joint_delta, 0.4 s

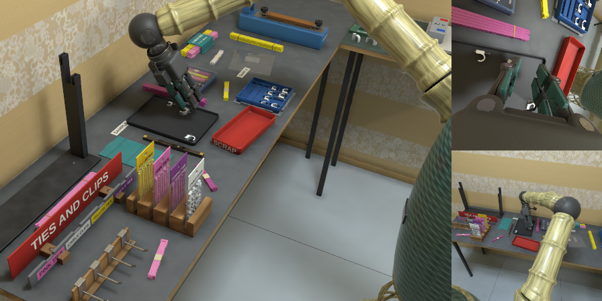R joints 123 21 41 76 -48 -97 -49, 798 -222 62, -42 -25 -87, -90 20 38, 33. Torso joints 432. Base. Camera 343 949 841, 22 -77 -60, -94 -33 8

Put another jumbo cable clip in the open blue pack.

R486584578544478570250500 B500500500
